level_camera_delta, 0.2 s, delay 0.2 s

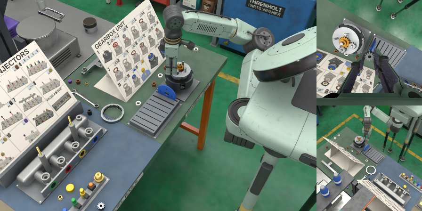R 45 947 997, 0 100 0, -13 0 -99, 25. Base. Camera 1143, -1 77 64, 100 1 0

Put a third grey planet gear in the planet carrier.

R560503564501492500475
